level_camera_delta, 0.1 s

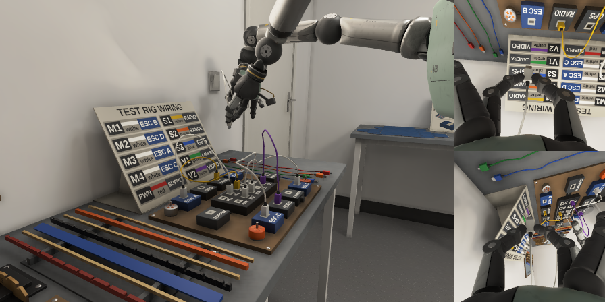R 31 71 1128, -25 85 -47, 81 -8 -59, 11, tips 0 -13 145, 23 103 129, 0 15 146, -23 102 130. L 15 97 939, -44 85 29, -52 2 -85, 11, tips 0 13 145, 23 -103 129, 0 -16 146, -23 -101 130. Base. Camera 317, 0 21 98, 100 0 0

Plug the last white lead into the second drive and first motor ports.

R501500499500499501489t500510496i500500501m503483493r498500500 L501537500500500500489t500490496i500501500m502517493r497500500 B500500500
